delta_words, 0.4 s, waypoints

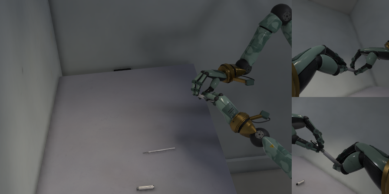R 107 787 1350, -61 59 -53, -63 -76 -13, 6, tips 13 30 104, 17 48 105, 4 48 105. L 139 774 1293, -47 25 85, 50 87 2, 0, tips 14 -33 104, 17 -43 105, 3 -46 105. Camera 1022, -4 50 86, 100 8 0

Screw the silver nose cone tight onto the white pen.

R down 1 close 6t502512496i500492497m499496498 L tipnear 17 cw 9 tipleft 31t499494498i500502499m500503499
